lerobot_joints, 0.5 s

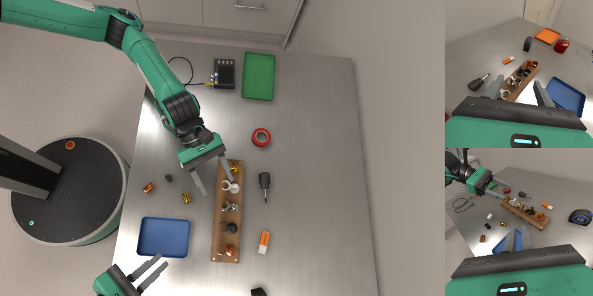R joints 69 53 -77 104 -88 31 -19, 662 -140 178, 45 73 -52, 86 -52 0, 12. L joints 47 30 -49 94 -127 47 -3, 736 72 141, 61 -59 -53, -72 -69 -5, 66. Torso joints 683. Camera 746 -71 820, -3 33 -94, 96 26 6
{"right_j1.pos": 68.5, "right_j2.pos": 53.3, "right_j3.pos": -77.4, "right_j4.pos": 103.7, "right_j5.pos": -87.7, "right_j6.pos": 30.6, "right_j7.pos": -19.0, "right_grip.pos": 11, "left_j1.pos": 47.5, "left_j2.pos": 30.2, "left_j3.pos": -48.5, "left_j4.pos": 93.9, "left_j5.pos": -127.0, "left_j6.pos": 47.4, "left_j7.pos": -2.8, "left_grip.pos": 60, "t1.pos": 683.0}

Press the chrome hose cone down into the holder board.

{"right_j1.pos": 68.5, "right_j2.pos": 53.2, "right_j3.pos": -77.4, "right_j4.pos": 103.6, "right_j5.pos": -87.7, "right_j6.pos": 30.6, "right_j7.pos": -19.1, "right_grip.pos": 11, "left_j1.pos": 46.1, "left_j2.pos": 35.0, "left_j3.pos": -46.9, "left_j4.pos": 99.9, "left_j5.pos": -125.2, "left_j6.pos": 49.0, "left_j7.pos": -1.7, "left_grip.pos": 60, "t1.pos": 683.0}
